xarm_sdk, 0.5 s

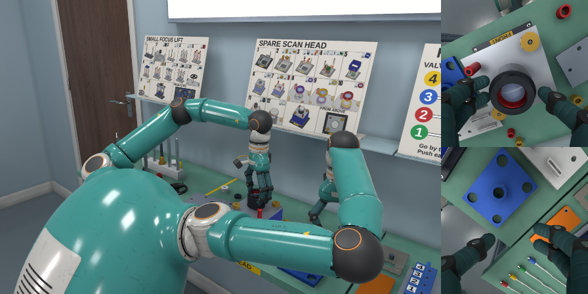R 369 -418 154, 0 0 -100, 71 -71 1, 48, tips 0 -33 145, 12 32 147, -12 32 146. L 392 -163 160, 0 1 -100, 44 90 1, 60, tips 0 39 145, 12 -39 147, -12 -39 147. Base. Camera -391 -673 651, 72 61 -34, 65 -76 0
right.set_servo_cartesian([369.0, -418.4, 153.9, 179.7, 0.0, 45.1])
right.set_gripper_position(321)
right.move_thumb(0.0, -33.0, 145.1)
right.move_index(11.5, 31.7, 146.5)
right.move_middle(-11.5, 31.8, 146.5)
left.set_servo_cartesian([391.9, -162.6, 159.6, 179.4, 0.0, 153.7])
left.set_gripper_position(407)
left.move_thumb(0.0, 38.6, 145.2)
left.move_index(11.5, -39.0, 146.6)
left.move_middle(-11.5, -38.8, 146.6)
base.move(0.0, 0.0, 0.0)

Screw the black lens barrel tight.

right.set_servo_cartesian([369.1, -418.4, 154.0, 179.6, -0.1, 45.1])
right.set_gripper_position(322)
right.move_thumb(0.0, -33.2, 145.2)
right.move_middle(-11.5, 31.5, 146.5)
left.set_servo_cartesian([391.9, -162.6, 159.6, 179.6, 0.4, 157.4])
left.set_gripper_position(383)
left.move_thumb(0.0, 36.0, 145.2)
left.move_index(11.5, -34.9, 146.6)
left.move_middle(-11.5, -35.0, 146.6)
base.move(-0.1, 0.0, 0.0)
